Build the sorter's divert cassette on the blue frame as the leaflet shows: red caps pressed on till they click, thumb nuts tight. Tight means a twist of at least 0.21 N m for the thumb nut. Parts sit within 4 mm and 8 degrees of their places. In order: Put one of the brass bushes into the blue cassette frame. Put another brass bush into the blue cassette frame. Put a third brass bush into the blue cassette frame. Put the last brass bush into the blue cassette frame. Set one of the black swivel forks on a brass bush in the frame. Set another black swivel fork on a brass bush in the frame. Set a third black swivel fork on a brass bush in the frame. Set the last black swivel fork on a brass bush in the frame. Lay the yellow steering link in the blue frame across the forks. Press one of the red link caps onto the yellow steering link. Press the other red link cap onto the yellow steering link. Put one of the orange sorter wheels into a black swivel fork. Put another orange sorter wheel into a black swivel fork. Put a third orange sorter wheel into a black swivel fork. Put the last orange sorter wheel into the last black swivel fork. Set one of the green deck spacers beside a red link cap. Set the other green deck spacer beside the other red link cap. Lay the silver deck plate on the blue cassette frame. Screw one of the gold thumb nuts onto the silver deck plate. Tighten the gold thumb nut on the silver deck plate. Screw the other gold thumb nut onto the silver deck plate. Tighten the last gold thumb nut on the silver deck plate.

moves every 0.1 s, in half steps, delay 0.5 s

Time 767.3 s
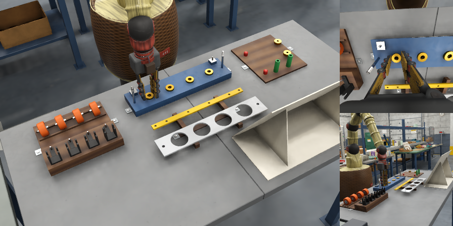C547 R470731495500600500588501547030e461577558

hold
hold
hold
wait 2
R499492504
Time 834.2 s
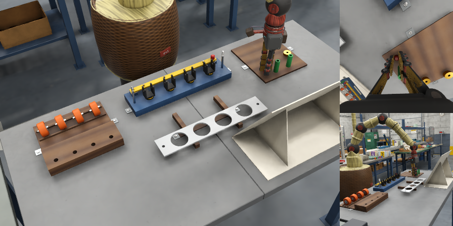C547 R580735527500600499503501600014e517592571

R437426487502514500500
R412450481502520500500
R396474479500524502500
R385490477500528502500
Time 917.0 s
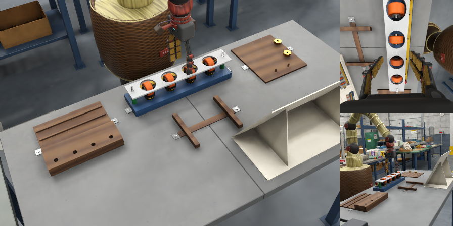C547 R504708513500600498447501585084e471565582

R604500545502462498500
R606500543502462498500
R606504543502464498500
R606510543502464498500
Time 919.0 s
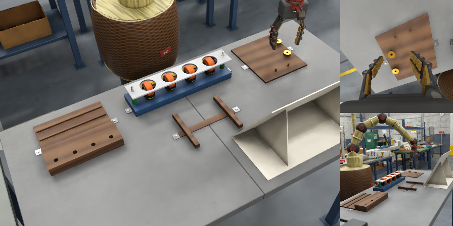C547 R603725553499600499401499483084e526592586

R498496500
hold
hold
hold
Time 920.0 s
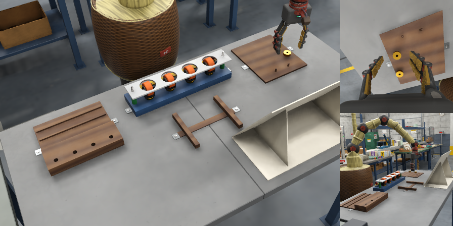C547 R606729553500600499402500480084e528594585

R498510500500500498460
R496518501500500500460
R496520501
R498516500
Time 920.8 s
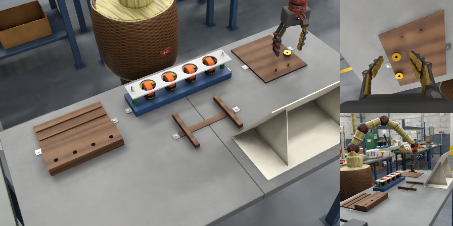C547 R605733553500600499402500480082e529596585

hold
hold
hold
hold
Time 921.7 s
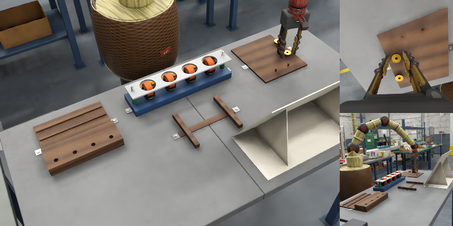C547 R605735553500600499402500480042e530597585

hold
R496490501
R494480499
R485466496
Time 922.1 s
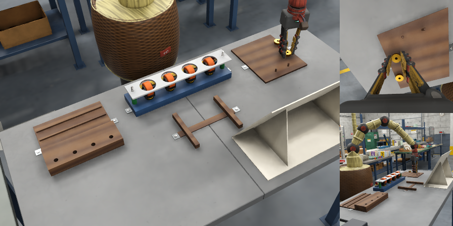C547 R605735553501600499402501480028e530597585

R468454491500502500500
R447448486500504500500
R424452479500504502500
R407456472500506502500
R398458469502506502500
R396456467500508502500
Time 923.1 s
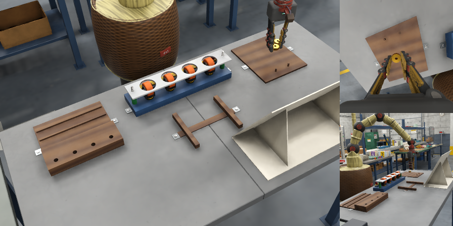C547 R586721547501600499401501485028e514582585

R398460469500508502500
R405466472500506502500
R415474474498506502500
R432486480
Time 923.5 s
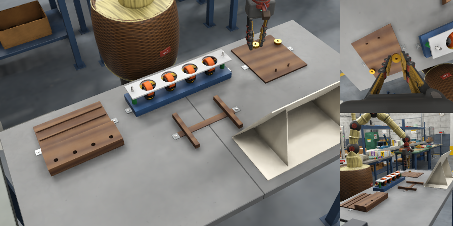C547 R565712541501600499401501489028e498573585

R449500483500504502500
R468510491
R483516494
R494512499
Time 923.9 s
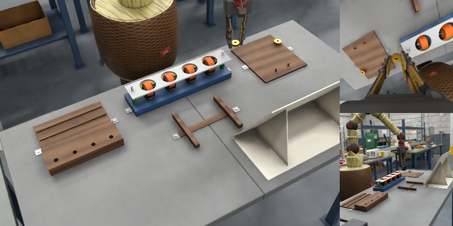C547 R546706535502600499400502494028e486567588

hold
hold
hold
R496500501500500500490
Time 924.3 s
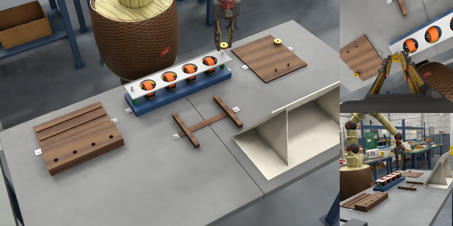C547 R539707532501600499400501496028e483566587

R496506501
R498510500
R498508500
R496504501
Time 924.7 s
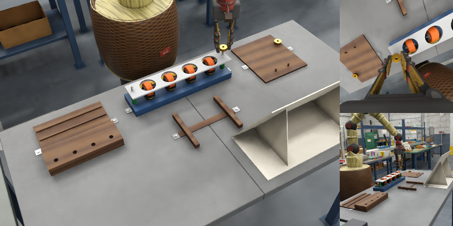C547 R539708532500600499400500496028e483567586

hold
hold
hold
hold
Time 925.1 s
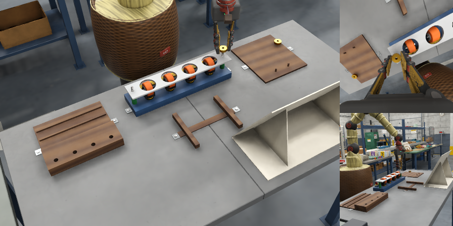C547 R539710532500600499400500496027e484568586

R496498503500500500500
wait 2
R496502503
R496508503
R496512503
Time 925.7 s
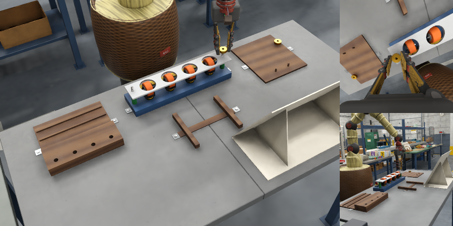C547 R539711532501600499400500496027e484568586

R496510503
hold
R496500503
hold
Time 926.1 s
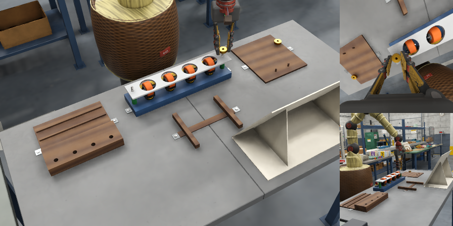C547 R539712532501600499400501496027e485568585

hold
R496498503500516500500
R496498503500536500500
R496498503502568500500
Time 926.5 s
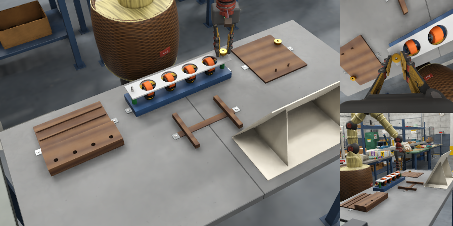C547 R539713532501600499400501496027e485569585

R494498503502594500500
R494498503502610500500
R494498503502614500500
R494498503502616498500
R494498503500616498500
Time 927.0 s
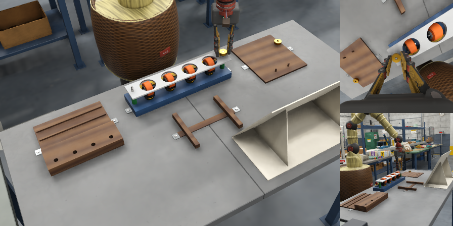C547 R539714532501600498401501512027e485569585

R493498505500616500500
R493498505502614500500
R493498505502614500500
R493498505502614500500
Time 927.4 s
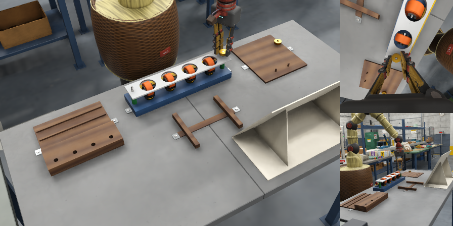C547 R539714532500600499436501577027e486569584

R493498505502616500500
R493496507502616500500
R493496507502614500500
R493496507502614500500
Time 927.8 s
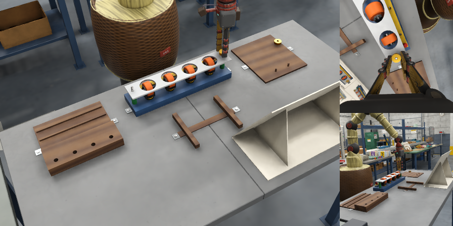C547 R539714532501600498510501600027e485569585

R493496507502616500500
R495496507502616498500
R495496507502614498500
R495496507502614498500
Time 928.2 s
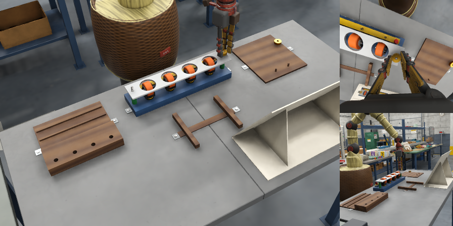C547 R539714532501600498578501562027e485569585

R495496507504614497500
R497496507502616498500
R497496507502616498500
R497496507502614498500
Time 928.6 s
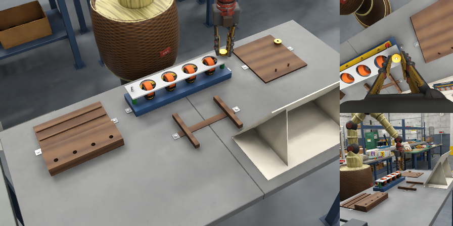C547 R539714531500600498599499488027e485569585

R497496507502614498500
R497496507502614500500
R497496507502616500500
R497496507502608500500
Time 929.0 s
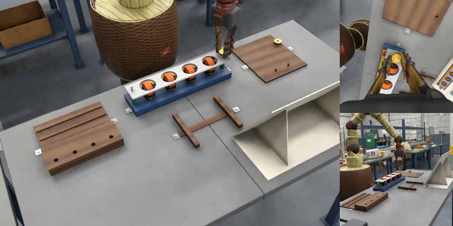C547 R539714532500600498561498420027e486569585

R497496505502570500500
R497496505502530500500
hold
hold
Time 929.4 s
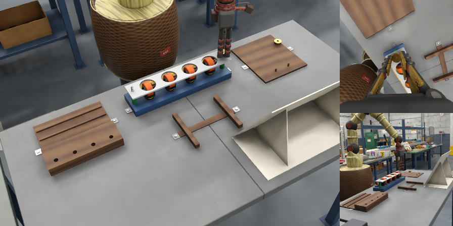C547 R538714532500600498486498401027e485569585

R497496505502500500511
hold
hold
hold
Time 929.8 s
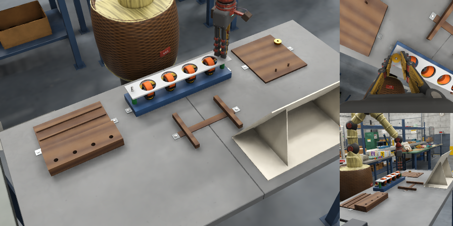C547 R539714532500600498447499415027e486569584

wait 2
R500498498500498500500
R499498496500484500500
R497498496500464500500
R495496497500432500500
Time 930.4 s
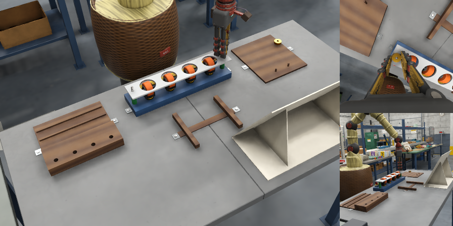C547 R538714533500600499447499415035e486569584

R496496499500404500500
R498496500500388500500
R498498500500384500500
R498498500500384500500
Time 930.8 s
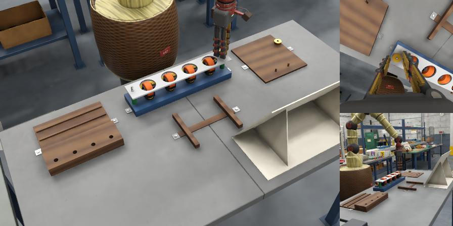C547 R539714532500600499453499412038e486569584

R496496501500384500500
R496496501500384500500
R496496501500384500500
R496498501500386500500
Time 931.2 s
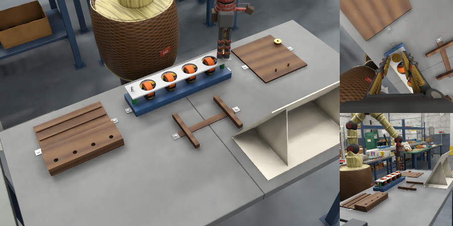C547 R539714532500600499518499402038e486569584

R498498500500386500500
R498498500500384500500
R498496500500384500500
R496496501500384500500
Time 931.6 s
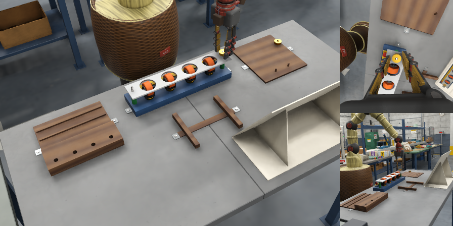C547 R539714532500600499584499446038e486569584

R496496501500384500500
R496498501500384502500
R498498500498384502500
R498498500498384500500
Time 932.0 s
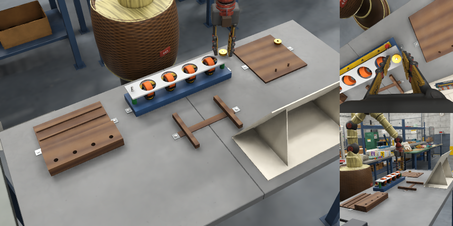C547 R539714532501600499597500524038e486569584

R498496500500384500500
R496496501500384500500
R498496498500384500500
R498498500500386500500
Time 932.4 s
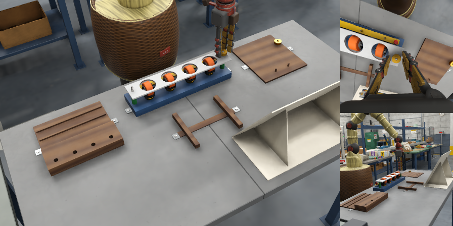C547 R538714532500600499550501587038e486569584

R498498500500386500500
R496496501500384500500
R496496501500384500500
R496496501500384500500
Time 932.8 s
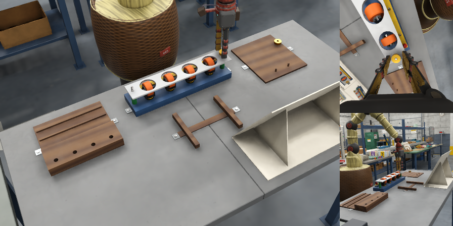C547 R539714532500600499471501596038e486569584

R498498500500384500500
R498496500498384500500
R498496500498392500500
R496496501500430500500
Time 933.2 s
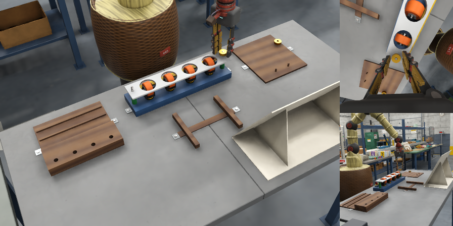C547 R539714532500600499411501545038e486569584

hold
R496498501500496500500
R498498500
hold
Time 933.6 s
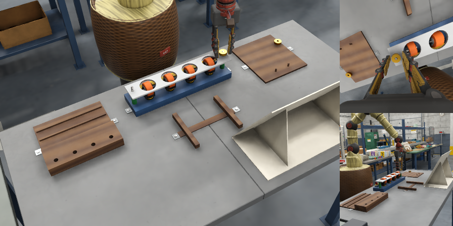C547 R539714532500600499403500476038e486569584

R498496500500500500479
hold
hold
hold
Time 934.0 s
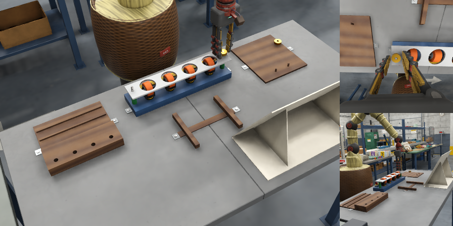C547 R538714532500600499415499447038e486569584

hold
hold
hold
hold
R496498499500508498500
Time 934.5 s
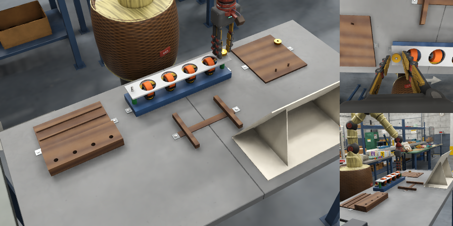C547 R539714532500600499415499447034e486569584

R496498499500524498500
R496500499500552500500
R496500499500584500500
R496500499500606500500
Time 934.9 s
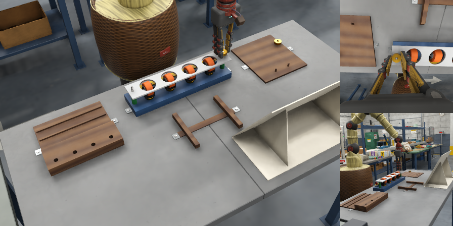C547 R539714532500600499415499447028e486569584

R494500499500616500500
R494500501500618500500
R494500501500618500500
R494498501502616500500
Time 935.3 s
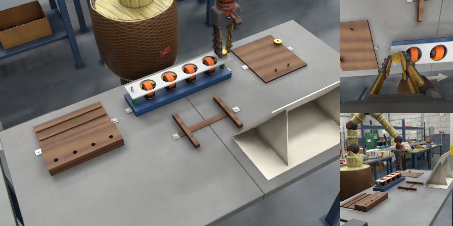C547 R539714532501600499405500469028e486569584

R494498501502616498500
R494498501500618500500
R494498501500618500500
R494498503500618500500
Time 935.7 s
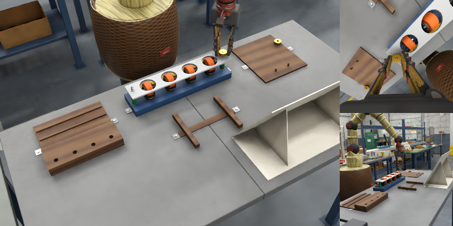C547 R539714532500600499411501546027e486569584

R494498503500618500500
R494498503500618500500
R494498503500616500500
R494498503502616500500
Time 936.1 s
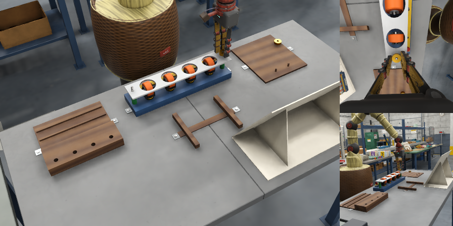C547 R539714532501600499472501596027e486569584

R494498503502618500500
R496498503500618498500
R496498503500618498500
R496498503502616498500
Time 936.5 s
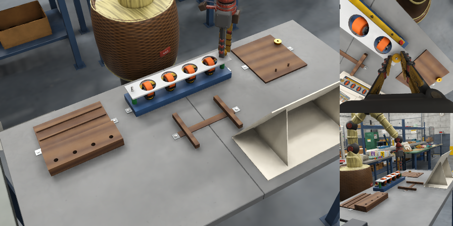C547 R539714532501600499551501586027e486569584

R496498503502616498500
R496498503502618498500
R496498503500618498500
R498498500500616498500
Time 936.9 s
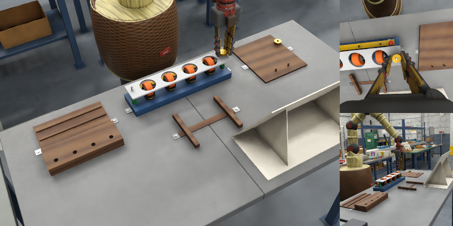C547 R539714532500600498598500522027e486569584

R498498500500616498500
R496498501500616498500
R496498501500616498500
R496498501500616498500
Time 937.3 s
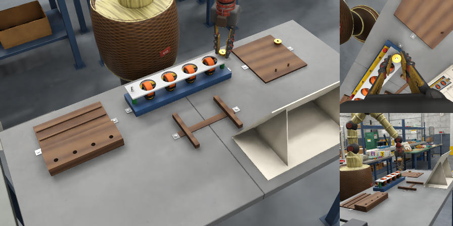C547 R539714532500600499583499444027e486569584

R496498501500616500500
R496498501500592500500
R496496501500548500500
hold
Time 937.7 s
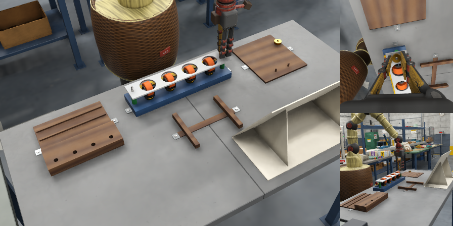C547 R539714532500600499516499401027e486569584

hold
R496496499500500500511
hold
hold
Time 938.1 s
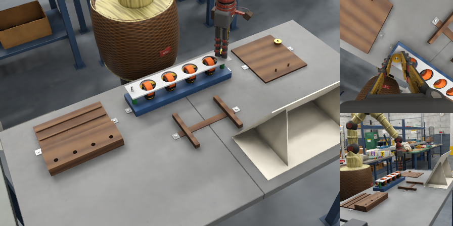C547 R539714532501600499448499414027e486569584

R496496499500498500500
hold
hold
R498498502500492500500
R498498502500454500500
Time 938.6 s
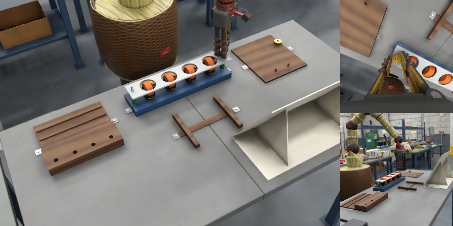C547 R539714532501600499446499416027e486569584

R498498500500410500500
R498496500500386500500
R496496501500382500500
R496496501500382500500
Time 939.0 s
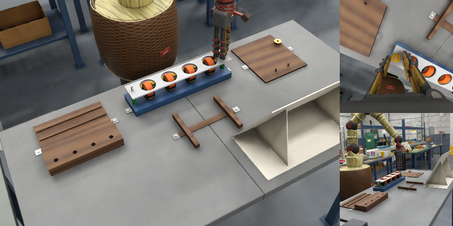C547 R539714532500600499448499415039e486569584

R496498501500382500500
R498498500500382500500
R498498500500380500500
R498496498500380500500
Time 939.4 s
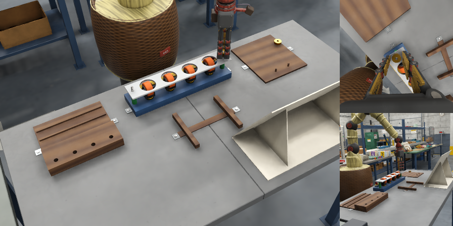C547 R539714532500600499516499401039e486569584

R496496499500382500500
R496496501500382500500
R496498501498382500500
R498498500498382500500
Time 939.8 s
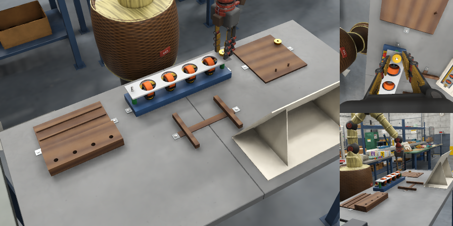C547 R539714532501600499577499437039e486569584

R498496500500382500500
R498496500500382502500
R496496501500382502500
R496498501500382500500
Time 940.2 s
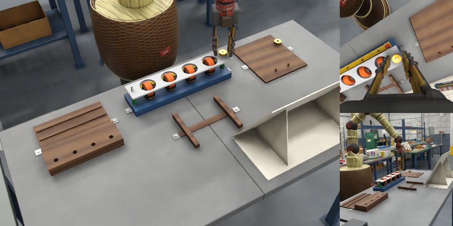C547 R539714532501600499599499515039e486569584

R498496500500380500500
R498498500500380500500
R498496500500382500500
R496498501500382500500
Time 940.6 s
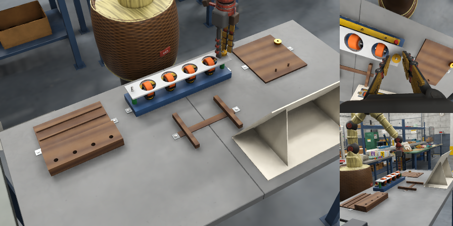C547 R539714532500600499547501588039e486569584

R496496501498382500500
R496498501500382500500
R498496500500382500500
R498498498500382500500
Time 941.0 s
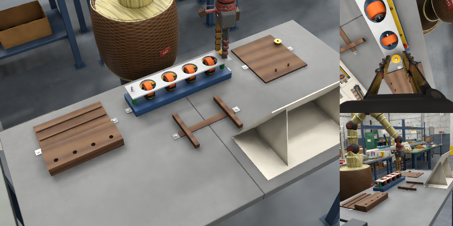C547 R539714532500600499466501594039e486569584

R498496500500382500500
R496496501500382500500
R498496500500388500500
R498498500500426500500
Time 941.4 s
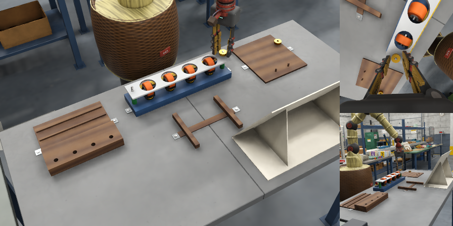C547 R538714532500600499408500539039e486569584

hold
hold
R496496501
hold
